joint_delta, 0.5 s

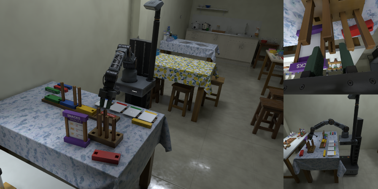R joints -17 52 59 -8 48 -161, 700 173 228, 37 1 -93, -4 100 -1, 34. Torso joints 553. Base. Camera 1620 806 839, -83 -36 -42, -43 90 8

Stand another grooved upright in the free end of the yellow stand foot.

R501500546496450507500 B500500500
